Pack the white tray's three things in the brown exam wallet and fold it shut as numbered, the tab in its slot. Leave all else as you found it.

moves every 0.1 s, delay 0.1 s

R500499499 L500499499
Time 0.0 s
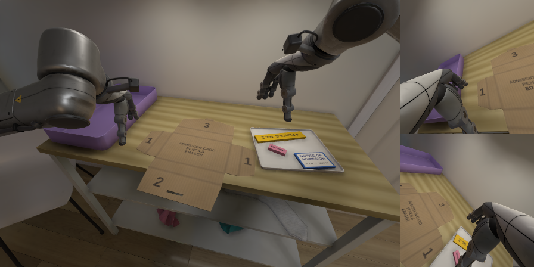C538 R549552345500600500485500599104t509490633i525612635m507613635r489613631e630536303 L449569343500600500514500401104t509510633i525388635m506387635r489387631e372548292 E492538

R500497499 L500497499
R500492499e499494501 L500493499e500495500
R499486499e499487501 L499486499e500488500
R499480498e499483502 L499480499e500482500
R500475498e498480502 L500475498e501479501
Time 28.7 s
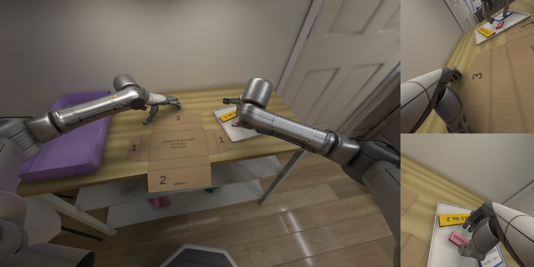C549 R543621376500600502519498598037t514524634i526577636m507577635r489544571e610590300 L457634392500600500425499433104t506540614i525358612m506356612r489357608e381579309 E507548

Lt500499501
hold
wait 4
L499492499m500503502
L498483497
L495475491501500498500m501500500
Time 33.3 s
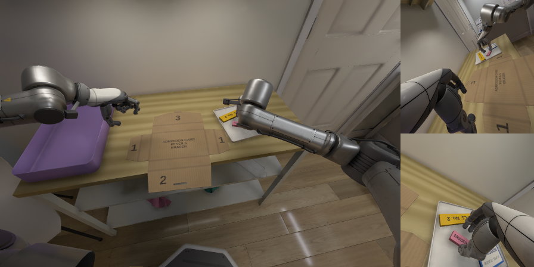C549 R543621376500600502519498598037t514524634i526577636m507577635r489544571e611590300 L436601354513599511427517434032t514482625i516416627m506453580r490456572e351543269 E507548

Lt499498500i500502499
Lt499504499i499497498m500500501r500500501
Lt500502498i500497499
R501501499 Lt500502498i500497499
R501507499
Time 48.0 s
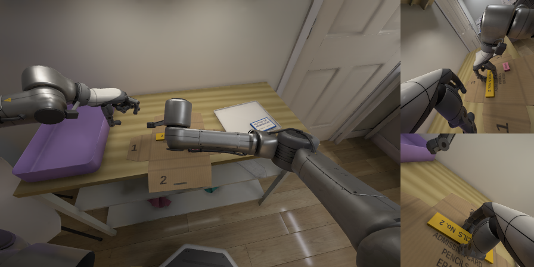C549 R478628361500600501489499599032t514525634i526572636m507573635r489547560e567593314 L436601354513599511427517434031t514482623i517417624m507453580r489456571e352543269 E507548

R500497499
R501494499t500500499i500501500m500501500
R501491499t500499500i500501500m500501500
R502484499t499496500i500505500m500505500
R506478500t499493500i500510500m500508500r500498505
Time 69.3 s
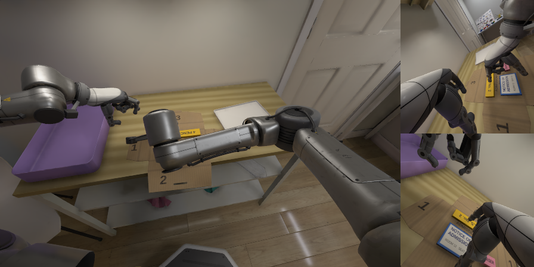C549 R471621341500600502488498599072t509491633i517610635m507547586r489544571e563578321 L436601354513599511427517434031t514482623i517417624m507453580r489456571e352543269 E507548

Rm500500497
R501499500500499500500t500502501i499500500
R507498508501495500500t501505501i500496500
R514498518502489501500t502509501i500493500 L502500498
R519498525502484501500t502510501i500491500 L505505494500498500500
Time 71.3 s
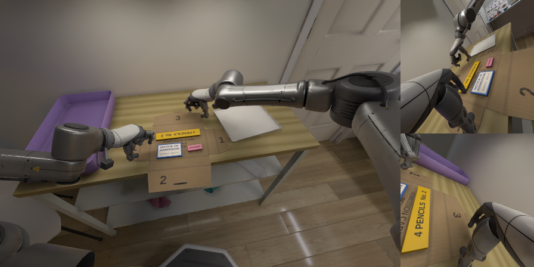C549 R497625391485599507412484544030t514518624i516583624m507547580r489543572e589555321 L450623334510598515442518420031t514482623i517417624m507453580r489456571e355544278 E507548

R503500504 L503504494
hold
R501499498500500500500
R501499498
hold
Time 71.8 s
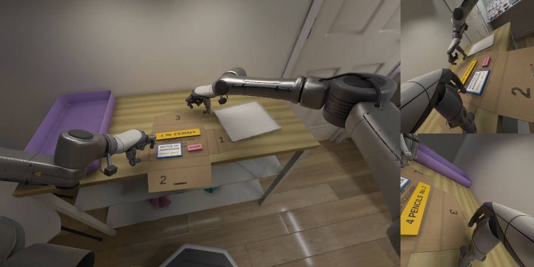C549 R498625394484599507409483539031t514518624i516583624m507547581r489543572e588557321 L451625332511598514443518420031t514482623i517417624m507453580r489456571e355543280 E507548

hold
hold
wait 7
Re498507500
R500499498e500518498
Re500530496
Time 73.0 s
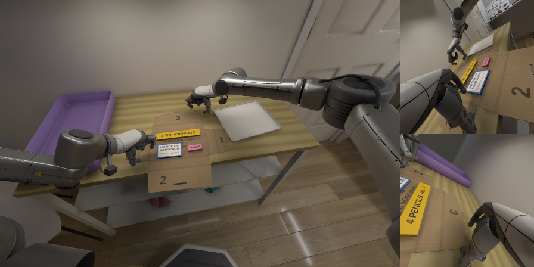C549 R498625394484599507409483539031t514518624i516583624m507547581r489543572e589560320 L451625332510598514443517420031t514482623i517417624m507453580r489456571e355543280 E507548

Re499536494
Re496535494
Re494529495
hold
hold
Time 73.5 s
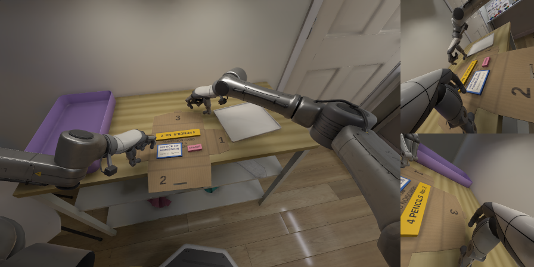C549 R498625394484599507409483539031t514518624i516583624m507547581r489543572e588574317 L451625332510598514443517420031t514482623i517417624m507453580r489456571e355543280 E507548

hold
R501504499 L501504499
R501509499 L501509500
R500511499 L501511500
R500509500 L501510500
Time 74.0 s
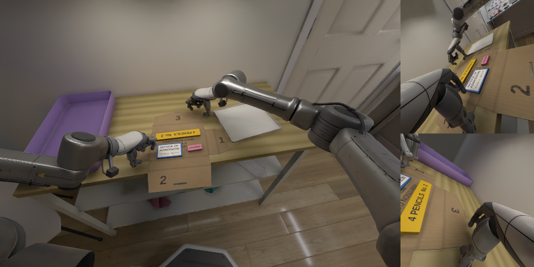C549 R498629394484599507409483539031t514518624i516583624m507547581r489543572e588576317 L451629333510598514443517420031t514482623i517417624m507453580r489456571e356546281 E507548

R498505499 L500506501
R496501498 L499501504
R495501499t500499500 L499501506
R496501500500501500500 L499500506t500500501
R497501502 L498500506
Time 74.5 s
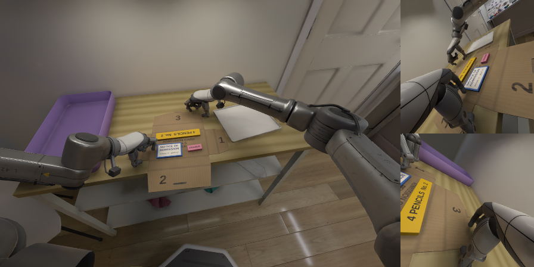C549 R496630394485599507410483539032t514517623i516583624m507547581r489543572e586577318 L451630335510599514443517420032t514482623i517417624m507453580r489456571e356547282 E507548

R497501503500501501500 L497500506501501500500
R498501504500502501500 L496501505
R499501504t500502501 L496501505500501500500
L497501505500501500500
L497501505
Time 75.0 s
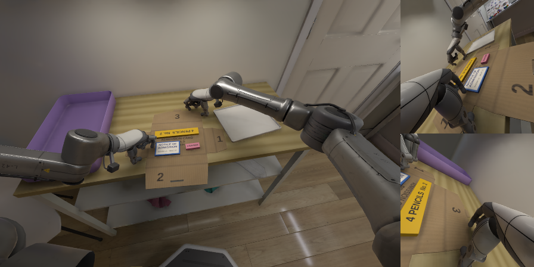C549 R495630397485599507411483541032t514517623i516583624m507547581r489543572e583577318 L449630338511599513442517421031t514482623i517417624m507453580r489456571e356546282 E507548

R500501499 Lt500501501
hold
hold
Rt500501501
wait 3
Le497511495
Le496519491
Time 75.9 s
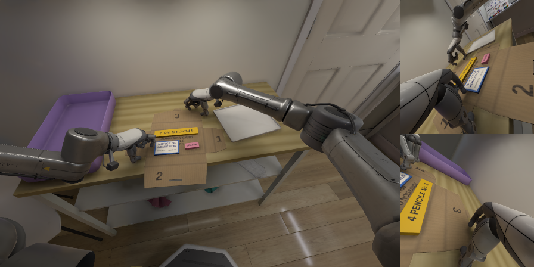C549 R495630397485599507411483541031t514518623i516583624m507547581r489543572e583577318 L449630339511599514442517421031t514482623i517417624m507453580r489456571e355546281 E507548

Re498501500 L500501500e495523489
Lt500502501e496525489
Le496525488
L500501500e497525488
Lt500502501e498529487
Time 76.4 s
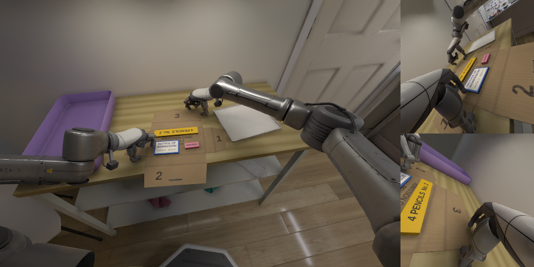C549 R495630397485599507411483541031t514518623i516583624m507547581r489543572e584576318 L449630339511599513441517421031t514482623i517417624m507453580r489456571e353558274 E507548

Le499532486
Le500534485
Le502536485
Lt500501501e504539484
Le506542483
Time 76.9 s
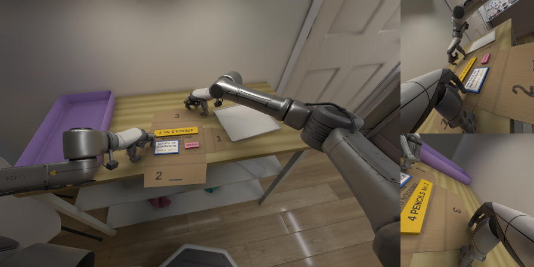C549 R495630397485599507411483541031t514518623i516583624m507547581r489543572e583576319 L449630339511599513441517421031t514482623i517417624m507453580r489456571e353574267 E507548

Le506532488
hold
hold
L500501501
R498502503500502500500 L496502506500502500500
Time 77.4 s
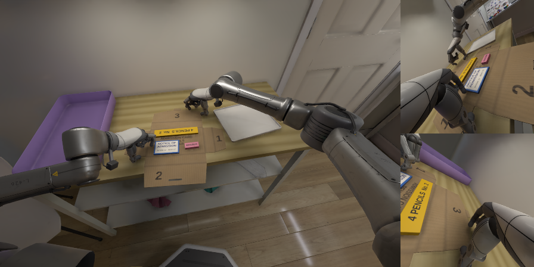C549 R495629397484599507411483541031t514518623i516583624m507547581r489543572e583576319 L448629339511599514442517421031t514482623i517417624m507453580r489456571e354581264 E507548

R497502507500503500500 L492502512501503500500t500502501
R496502509500503500500t500501500 L490502516501503500500
R497502510500503500500 L490502517500504500500
R497502510501503501500 L490502517500504500500
R497501510501504501500 L490502517501503500500
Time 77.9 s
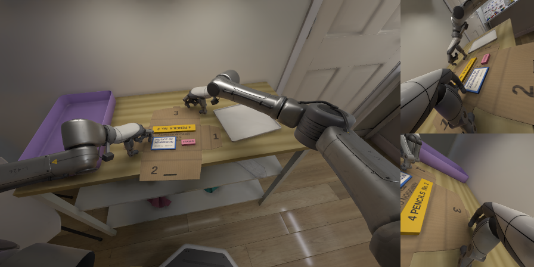C549 R493630402485599508413483547030t514518623i516583624m507547581r489543572e578576320 L443630347511599512436517425032t514483623i517417624m507453580r489456571e353574267 E507548

R497501510500504500500 L490502516501503500500
R496501510500503500500t500500501 L489502517501504500500t500501501
R496501510501503500500 L489502517501504500500
R497501510501504501500t500500501 L490502517501503500500
R497501510501504501500 L490502517500503500500
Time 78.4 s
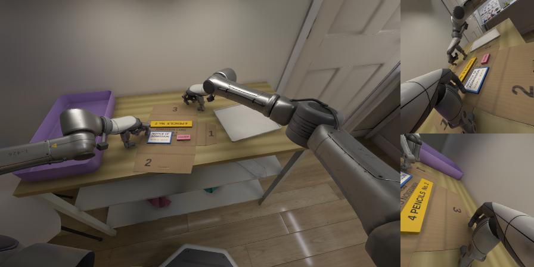C549 R491630407486599509416483552031t514518623i516583624m507547581r489543572e572575321 L439630355512599512432517428031t514482623i517417624m507453580r489456571e353568271 E507548

R497502510500503500500t500500501 L490502517500504500500
R496502510500503500500 L490501517501504500500
R496502509501503500500 L490501516501503500500
R497502508501503500500 L491501515501503500500
R497502507501503501500 L493501513500503500500
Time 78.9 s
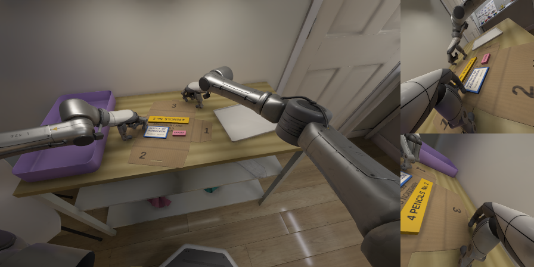C549 R490630413487599510419484556031t514518623i516583624m507547581r489543572e565574322 L434630364512599512428517433031t514482623i517417624m507453580r489456571e354562277 E507548

L496501508
Rt500499501
R500502499500500500500
hold
hold
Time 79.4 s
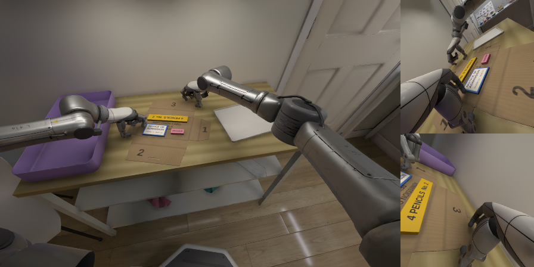C549 R489630414487599510420483558031t514518623i516583624m507547581r489543572e563574322 L433629366513599511427517433031t514482623i517417624m507453580r489456571e355561278 E507548

hold
Rt500500501
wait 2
R504496499 L499497497
R507491497 L498492495501501500500
R510484490 L497485501501503500500
R514481482 L495481510500505500500t500499499
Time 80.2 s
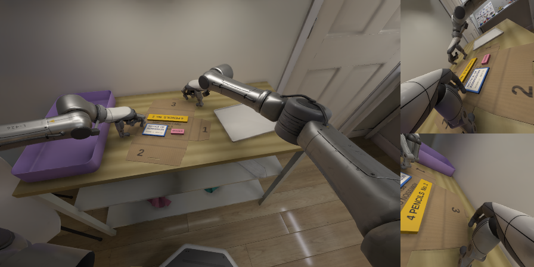C549 R491626412487599510420483558031t514518624i516583624m507547581r489543572e569573321 L432627365513599511426517435033t514483624i517417624m507453580r489456571e355557276 E507548

R518489473500501501500t500500499 L490487522500507500500
R520499467 L486497531500510500500
R520503464e542507487 L485502535500511500500
R521503464 L486501535500511500500
R521502464499500500500 L486501533500511500500
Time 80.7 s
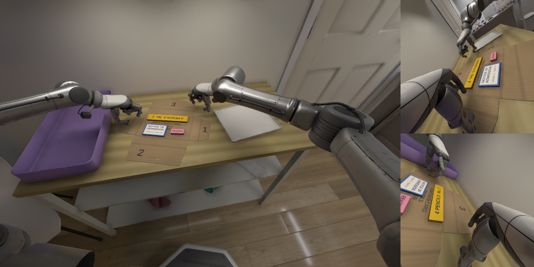C549 R501624396486598511421482559031t514518623i516583624m507547581r489543572e593576315 L424625382515598509416517448031t514482623i517417624m507453580r489456571e360559288 E507548

R521502465 L486501532500511501500
R517502471 L489501526501509501500
R512502479499500500500 L492500518501506501500
R506501488 L496500509500503501500
R502499495
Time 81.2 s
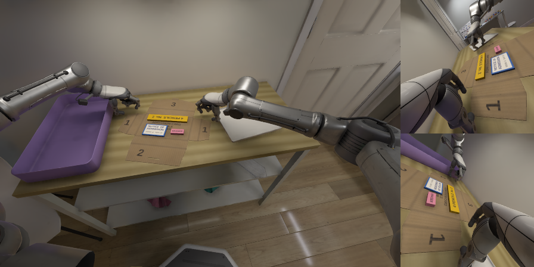C549 R509625383487598511421483559031t514518623i516583624m507547581r489543572e605579308 L419625394516598507410517461031t514482623i517417624m507453580r489456571e368567299 E507548

R501499498500500500500 L500499499
hold
hold
hold
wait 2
R500504499 L501503499
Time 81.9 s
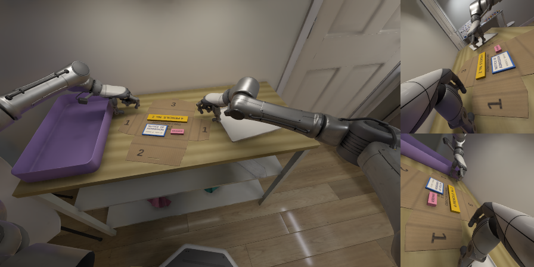C549 R509625383487599511421483559031t514518623i516583624m507547581r489543572e605579308 L419626394516599507409517461031t514482623i517417624m507453580r489456571e368567299 E507548

R500509499 L502508499
R501511499 L502510499
R501509499 L501508499
R498504499 L503504498
R496501499 L505501498
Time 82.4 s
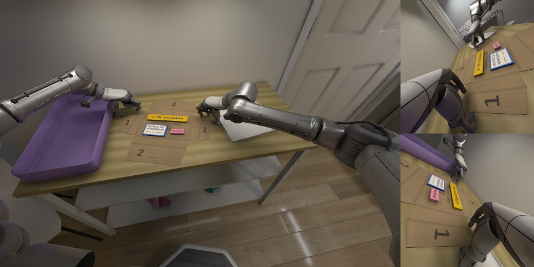C549 R508630383487599511421483559031t514518623i516583624m507547581r489543572e604582308 L419630394516599507409517461031t514482623i517417624m507453580r489456571e369569300 E507548

R495501500 L506501498
R496501500 L507500499
R497501500t500501501 L506496499
L505491499500500501500
L506487498499500502500t501497500
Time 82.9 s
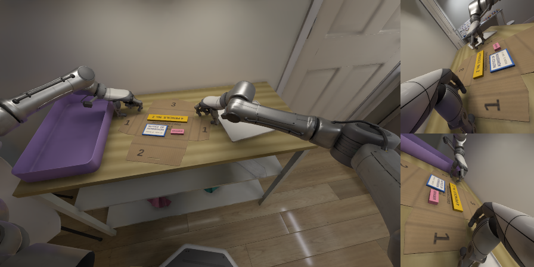C549 R507629384487599510421483559034t514515623i516583624m507547581r489543572e602582309 L421628394514599506409516461035t514486623i517417624m507453580r489456571e369568300 E507548

Rt501504501 L508484498499500502500t501495500
Rt501505501 L512484498499500503500
L516484498499500503500t502492500
Rt501506501 L521487497498500503500t502489499e505490508
L524490496498500503500t502487499
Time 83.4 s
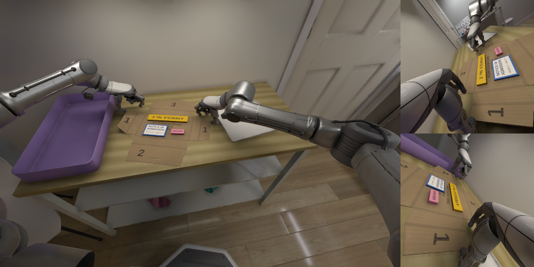C549 R507629384487599510421484559034t514515623i516583624m507547581r489543572e603582309 L427621393509600504408510461036t513487624i517417624m507453580r489456571e370563302 E507548

Rt501507500 L525495497499500503500t502488499
L524501497499500502500
Rt501506500 L521507498t501495499
L516512499500499499500
L512514499t500500499
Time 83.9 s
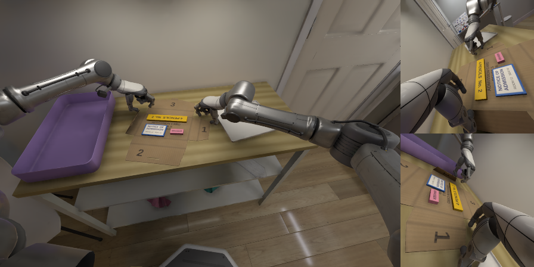C549 R506630384487599510421483559031t514518623i516583624m507547581r489543572e602582309 L437623392506600502408506461026t515477622i517417624m507453580r489456571e372564305 E507548

L507512499t500501500
R500501499 L498503500t500502500
R501501499 L489494500t500503501
L482493501
L479498502501500499500t500503501
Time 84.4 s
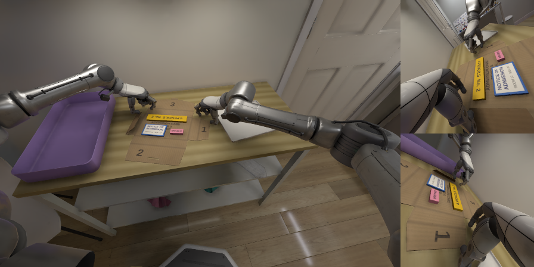C549 R507630384487599510421483559029t515520623i516583624m507547581r489543572e602582309 L434624393506600503408507460029t515480623i517417624m507453580r489456571e372565305 E507548

R500501499 L483506503502500495500t500503500
Rt500502500 L490511503504500492500t500502500
Rt500501500 L497512501503500494500
L502510500502500497500
Rt500500501 L505505499
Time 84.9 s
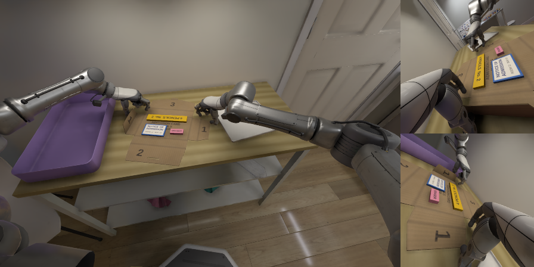C549 R507630384487599511421483559029t515520623i516583624m507547581r489543572e603582309 L430629394515599507409517461032t514483623i517417624m507453580r489456571e371570302 E507548

L507501498e503499504
L508501498t500499501
Rt500499500 L508500498t500498501
L506497498t501496501
Rt500499500 L505494498
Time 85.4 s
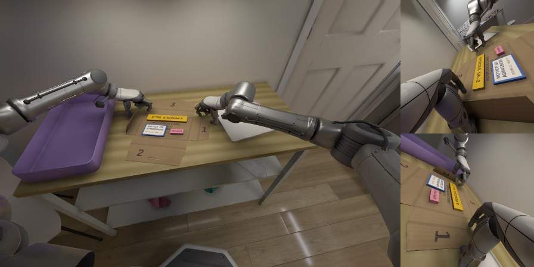C549 R507630384487599511421483559030t514519623i516583624m507547581r489543572e603582309 L432629394515599507409517461036t513487624i517417624m507453580r489456571e371569303 E507548

Rt500499501 L505490498500500499500t501493500
L506487498t502492499
L508485498t502491499
L510485498t502490499
L511487498t502490499
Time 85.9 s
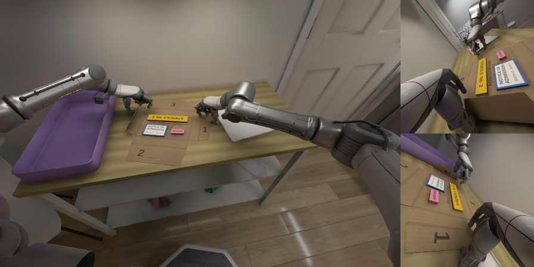C549 R507630384487599511421483559032t514517623i516583624m507547581r489543572e603582309 L434623394516599507409517462035t514486624i517417624m507453580r489456571e371566303 E507548

L510490498t502490498
L500495500t502490498
L489501503
L483510503
Rt500501501 L484517501t500499500
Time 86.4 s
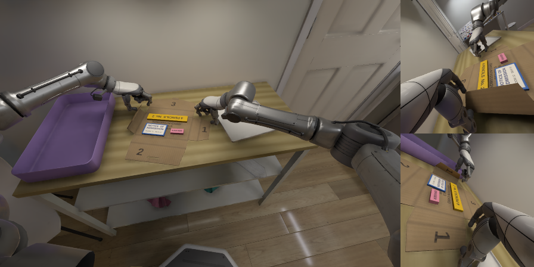C549 R507630384487599510421483559031t514518623i516583624m507547581r489543572e603582309 L432623395516598507409517461025t515476622i517417624m507453580r489456571e370567302 E507548

L491518500t500502501
L500516499t499505501
L509509498500500501500t499505501
L516502498499500502500t499504500
L519495498499500503500e506494509
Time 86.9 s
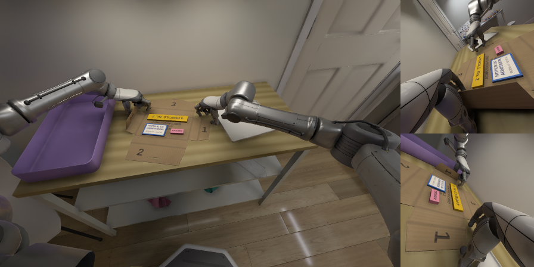C549 R507630384487599510421483559031t514518623i516583624m507547581r489543572e603582309 L432630394515599506409516461030t514481623i517417624m507453580r489456571e372570303 E507548

Rt500501500 L519492497499500504500t500502500
L518489497499500503500
L519488497
L521491496
L522496496t501496500
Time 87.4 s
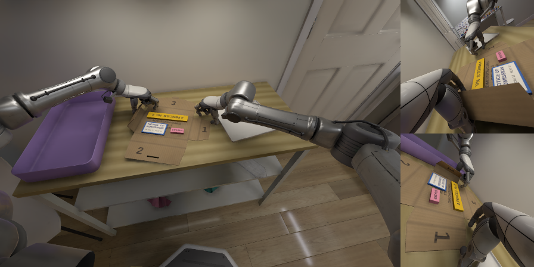C549 R507629384487599510421483559032t514517623i516583624m507547581r489543572e603582309 L442625393511599505409512461036t513487623i517417624m507453580r489456571e374566306 E507548

L521501496
Rt501503500 L518503497t502491500
L512503498t502488499
Rt501505501 L504501499t502489499
L494496500t502491499
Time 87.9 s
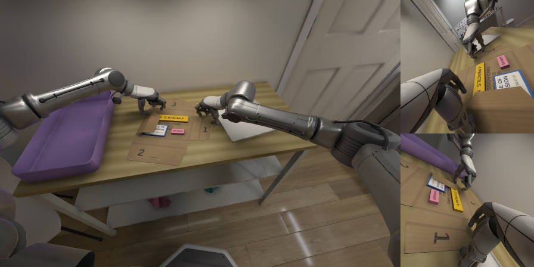C549 R507629384487599511421483559033t514516623i516583624m507547581r489543572e603582309 L448626393511599505408512462032t514483623i517417624m507453580r489456571e375568308 E507548

Rt501505501 L486493501t501492500
L479497502
Rt501505500 L476504502t500499500
L483511501500499499500t500502500
L494513500t499504500e502506500
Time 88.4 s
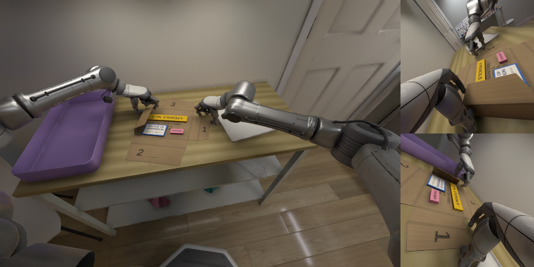C549 R507630384487599510421483559030t514519623i516583624m507547581r489543572e603582309 L439627394512599505409513461026t515476623i517417624m507453580r489456571e373568305 E507548

R499501499 L504509499501500499500t499505500e504503504
R499501499 L509503498e504503504
L508500498t500503500
L504499498
Lt500499501
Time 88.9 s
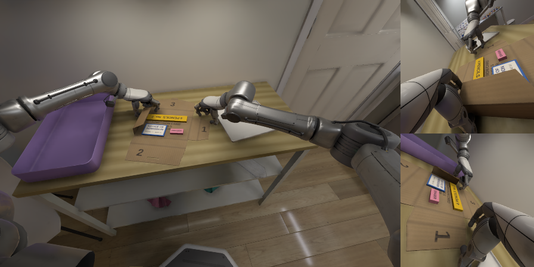C549 R507630384487599510421483559030t514519623i516583624m507547581r489543572e602582309 L441630393513599506409514461033t514484623i517417624m507453580r489456571e373569305 E507548

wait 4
Rt501503500 Lt501498500
hold
Lt501497500m500501501
hold
hold
hold
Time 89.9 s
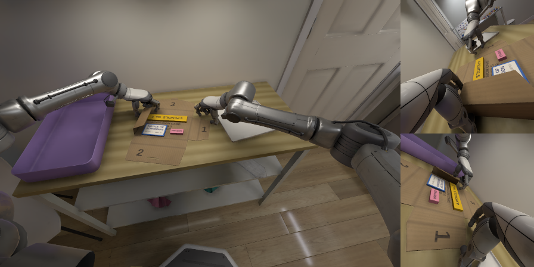C549 R507630384487599511421483559030t514519623i516583624m507547581r489543572e602582309 L441629393513599506409514461032t514483623i517417624m507453581r489456571e373568305 E507548

hold
R498500499 Lt501496500
R497496500500500500500 Lm500500499
R495492500499500499500
R493488500499500499500t501504500
R492486500499500499500
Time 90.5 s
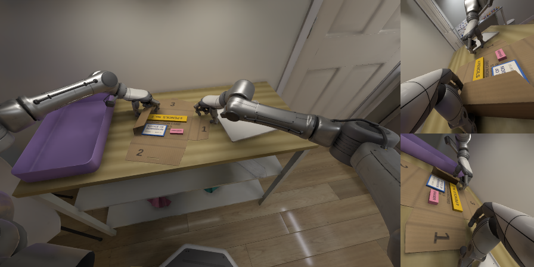C549 R506628384488599509421485559033t514516624i516583624m507547581r489543572e601580310 L440629393513599506409514461032t514483623i517417624m507453580r489456571e373568305 E507548

R489484500498500498500 Lt501496500
R486484501498500497500t502509499
R481486501498500497500 Lt501495499
R477489501498500498500t502513499 Lt501494499
R476494502498500498500t502512498
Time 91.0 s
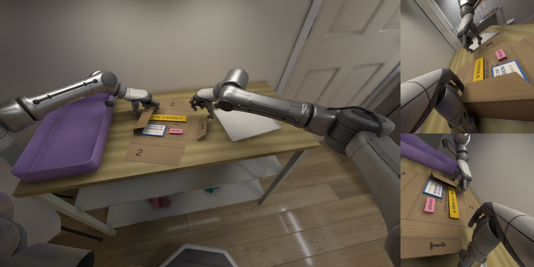C549 R498620385493600505420492559033t514516623i516583624m507547581r489543572e593573316 L440630393513599506409514461032t514483623i517417624m507453580r489456571e373568305 E507548

R477500502498500498500t502510499
R481507502
R485511502501501500500 Lt501494500m500500501
R490515502
R494513500501500501500t500500499e492508499
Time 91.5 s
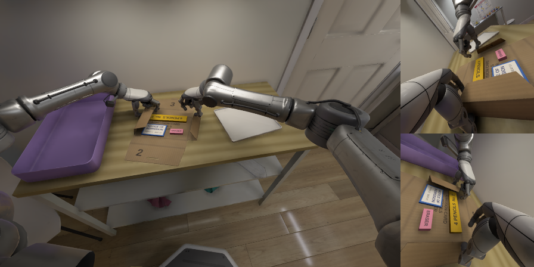C549 R489624386496600504420494560024t515525622i516583624m507547581r489543572e584575318 L441630393513599506409514461032t514483623i517417624m507453580r489456571e374568305 E507548

R503503499t500499500e501500499 L502499499
R512493498t500497500
R521493497t499496501
R524499496501500501500t499496501
R519506497503500504500t499496501
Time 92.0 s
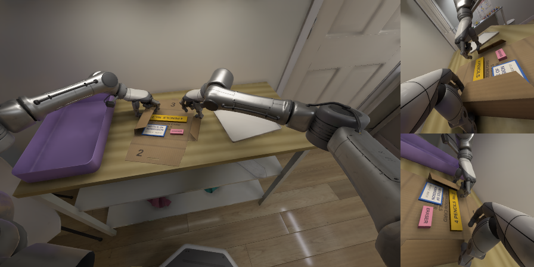C549 R494625386495600505420493560027t515522622i516583624m507547581r489543572e590575316 L441630393513599506409514461031t514481623i517417624m507453581r489456571e374569305 E507548

R511511499505500507500t499496500
R504513501504500506500 Lt501496499
R499511501502500504500 Lt501497499
R496505500
R495501499501500500500
